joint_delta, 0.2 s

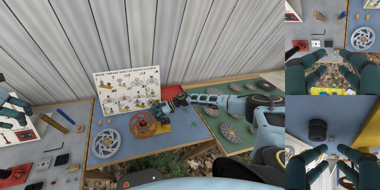R joints 64 58 -102 89 -36 38 -8, 457 -153 807, 8 79 -61, -99 11 0, 16, tips 18 -16 131, 19 16 131, -19 16 131, -19 -16 131. L joints 148 82 -127 119 -73 105 -53, 369 351 1098, 0 0 -100, 0 -100 0, 24, tips 19 20 131, 19 -20 131, -19 -20 131, -19 20 131. Torso joints 704. Base. Camera 129 -16 1401, 64 -14 -76, -21 -98 0

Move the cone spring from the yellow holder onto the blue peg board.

R495495502492503501494502t500499500i500501500m500501500r500499500 L500500500500500500500501t500500500i500500500m500500500r500500500 B500500500
